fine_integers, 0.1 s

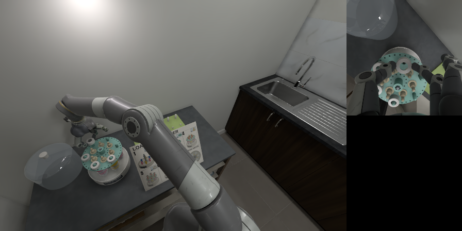R 507 632 238, 7 16 -99, 92 -40 0, 38, tips 0 -33 176, 30 100 174, 0 29 178, -30 100 174. Base. Camera 22 156 905, 71 -1 -70, -2 -100 0
50669,63155,23783,-25411,-16698,-2204,3833,0,-3295,17592,3034,10032,17388,0,2867,17790,-3034,10011,17366,0,0,0

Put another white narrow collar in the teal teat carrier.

50676,63183,22956,-25410,-16694,-2207,2337,0,-2850,17499,3034,9998,17405,0,2143,17626,-3034,10034,17349,20,1,4
